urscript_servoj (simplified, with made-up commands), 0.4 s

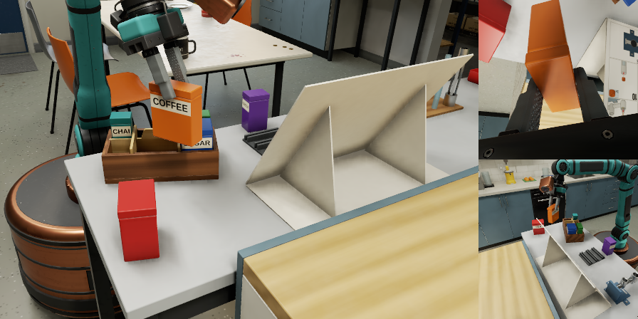R joints 45 9 78 13 74 -38, 634 -501 1082, 38 -6 -92, 14 99 -1, 34. Base. Camera 951 -1110 1334, -27 83 -49, 94 33 3
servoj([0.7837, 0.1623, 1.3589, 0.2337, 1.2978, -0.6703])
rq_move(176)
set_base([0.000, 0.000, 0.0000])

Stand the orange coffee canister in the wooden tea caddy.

servoj([0.8105, 0.0685, 1.4270, 0.3358, 1.4338, -1.0279])
rq_move(255)
set_base([0.000, 0.000, -0.0001])
